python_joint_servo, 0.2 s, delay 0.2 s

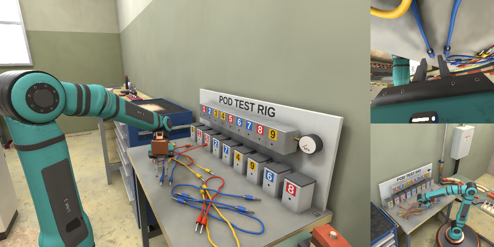R joints -15 -8 125 -21 99 151, 416 16 35, -45 -49 -75, 74 -68 0, 27. Camera -60 -607 479, 68 68 -28, 70 -71 -2
arm.servo_j([-0.268, -0.140, 2.187, -0.362, 1.723, 2.643])
arm.gripper.move(0.027)

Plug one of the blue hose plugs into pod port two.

arm.servo_j([-0.268, -0.129, 2.214, -0.359, 1.685, 2.657])
